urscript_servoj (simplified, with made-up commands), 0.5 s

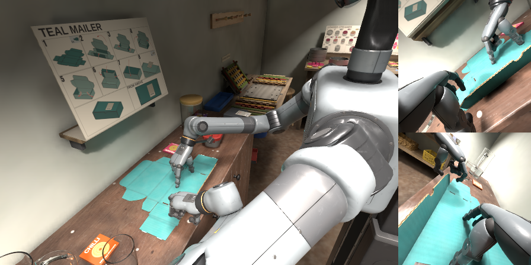R joints 28 29 -36 97 62 -69 -32, 534 -40 16, -3 2 -100, 25 97 1, 62, tips 15 -7 123, 28 97 126, 6 45 63, -14 43 57. L joints 47 70 -102 132 -18 -71 113, 437 147 32, 27 2 -96, -96 1 -27, 33, tips 17 -13 110, 27 -80 111, 6 -44 75, -13 -40 66. Torso joints 661. Base. Camera 155 559 626, 39 -78 -49, -90 -43 -4
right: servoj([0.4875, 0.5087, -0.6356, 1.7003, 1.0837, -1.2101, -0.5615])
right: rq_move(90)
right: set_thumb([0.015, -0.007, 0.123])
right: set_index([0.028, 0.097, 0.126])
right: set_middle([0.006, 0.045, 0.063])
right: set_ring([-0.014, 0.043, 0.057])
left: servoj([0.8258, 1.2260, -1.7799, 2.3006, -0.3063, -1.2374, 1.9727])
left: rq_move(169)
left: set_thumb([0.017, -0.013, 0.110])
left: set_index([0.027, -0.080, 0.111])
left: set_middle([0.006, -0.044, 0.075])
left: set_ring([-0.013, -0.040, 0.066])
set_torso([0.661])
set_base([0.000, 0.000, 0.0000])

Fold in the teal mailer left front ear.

right: servoj([0.4807, 0.4974, -0.6525, 1.6561, 1.0825, -1.1917, -0.5893])
right: rq_move(131)
right: set_thumb([0.017, 0.010, 0.126])
right: set_index([0.027, 0.086, 0.128])
right: set_middle([0.006, 0.045, 0.064])
left: servoj([0.8291, 1.2186, -1.7749, 2.2859, -0.2938, -1.2275, 1.9704])
left: rq_move(170)
left: set_middle([0.006, -0.043, 0.075])
set_torso([0.660])
set_base([0.000, 0.000, -0.0005])
